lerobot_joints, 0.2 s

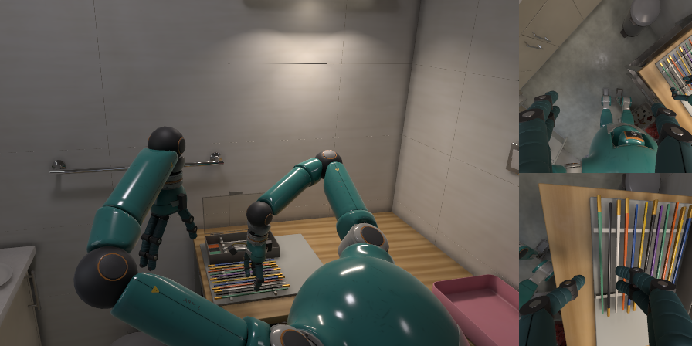R joints 144 81 -107 136 97 -77 123, 405 -210 78, 13 -12 -98, 72 -67 18, 43, tips 0 -38 146, 12 22 147, -12 22 147. L joints 146 62 -66 94 -56 115 -15, 422 124 339, 0 0 -100, 0 -100 0, 126, tips 0 75 145, 12 -74 147, -12 -74 147. Torso joints 354. Base. Camera -146 742 806, 46 -82 -33, -87 -50 2
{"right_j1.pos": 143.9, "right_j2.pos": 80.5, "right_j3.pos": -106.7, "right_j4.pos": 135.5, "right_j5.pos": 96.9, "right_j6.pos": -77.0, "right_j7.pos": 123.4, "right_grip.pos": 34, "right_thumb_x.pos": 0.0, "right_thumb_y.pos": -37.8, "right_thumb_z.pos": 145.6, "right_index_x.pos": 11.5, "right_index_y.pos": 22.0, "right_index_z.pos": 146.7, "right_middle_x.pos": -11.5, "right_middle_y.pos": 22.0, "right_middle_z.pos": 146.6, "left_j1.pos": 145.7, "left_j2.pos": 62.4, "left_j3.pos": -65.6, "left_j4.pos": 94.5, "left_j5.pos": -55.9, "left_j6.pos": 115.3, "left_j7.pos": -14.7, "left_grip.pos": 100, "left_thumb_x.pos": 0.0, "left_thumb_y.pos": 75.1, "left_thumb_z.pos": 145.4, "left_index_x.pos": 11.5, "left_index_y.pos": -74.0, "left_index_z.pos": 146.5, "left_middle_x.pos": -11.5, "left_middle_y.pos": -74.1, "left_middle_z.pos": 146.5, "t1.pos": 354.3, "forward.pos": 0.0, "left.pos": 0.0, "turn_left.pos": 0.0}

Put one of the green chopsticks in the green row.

{"right_j1.pos": 142.9, "right_j2.pos": 79.5, "right_j3.pos": -106.9, "right_j4.pos": 135.9, "right_j5.pos": 96.0, "right_j6.pos": -76.2, "right_j7.pos": 126.6, "right_grip.pos": 18, "right_thumb_x.pos": 0.0, "right_thumb_y.pos": -25.7, "right_thumb_z.pos": 145.6, "right_index_x.pos": 11.5, "right_index_y.pos": 13.4, "right_index_z.pos": 146.6, "right_middle_x.pos": -11.5, "right_middle_y.pos": 13.5, "right_middle_z.pos": 146.6, "left_j1.pos": 145.7, "left_j2.pos": 62.4, "left_j3.pos": -65.6, "left_j4.pos": 94.5, "left_j5.pos": -55.9, "left_j6.pos": 115.3, "left_j7.pos": -14.7, "left_grip.pos": 100, "left_thumb_x.pos": 0.0, "left_thumb_y.pos": 75.1, "left_thumb_z.pos": 145.4, "left_index_x.pos": 11.5, "left_index_y.pos": -74.0, "left_index_z.pos": 146.5, "left_middle_x.pos": -11.5, "left_middle_y.pos": -74.1, "left_middle_z.pos": 146.5, "t1.pos": 354.3, "forward.pos": -0.1, "left.pos": 0.1, "turn_left.pos": 0.0}
